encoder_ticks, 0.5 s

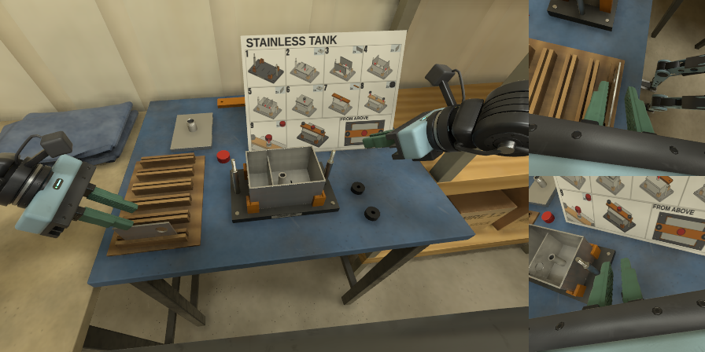R joints 119 74 -96 127 -113 46 32, 520 -262 151, 63 37 -68, 50 -86 0, 13. L joints 79 70 -54 123 -71 68 -43, 407 217 113, 2 -64 -77, -100 -4 0, 24. Torso joints 428. Base. Head -5 50. Camera 179 -7 467, 64 -6 -77, -9 -100 0
3400,2891,959,3488,766,2568,2412,13,2948,2850,1435,3445,1235,2817,1555,24,428,0,0,2048,1990,2616

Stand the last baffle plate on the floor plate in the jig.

3400,2890,959,3489,766,2569,2413,13,2918,2822,1411,3445,1182,2783,1563,24,428,0,0,2048,1990,2616
